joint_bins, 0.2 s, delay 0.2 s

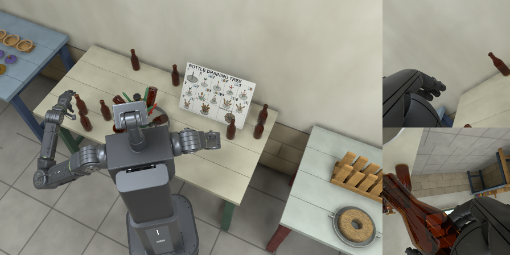R joints 26 33 -81 131 -38 -31 -62, 348 95 233, 82 46 35, -24 82 -52, 42, tips 13 12 104, 18 66 105, 4 66 105, -10 67 102, -23 66 92. L joints 2 54 12 122 55 -53 8, 520 330 300, 48 -13 -87, -84 22 -50, 81, tips 13 11 103, 18 -89 104, 3 -90 106, -10 -90 102, -24 -87 86. Torso joints 708. Base. Camera -671 -94 1727, 53 -9 -84, -19 -98 -1

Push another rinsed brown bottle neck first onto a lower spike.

129 129 127 128 129 129 127 85 128 128 128 128 128 128 128 128 128 128 128 128 128 128 128 128 128 128 128 128 128 128 254 128 128 128 128 128 128 128 128 128 128 128 128 128 128 128 128 128 128 128
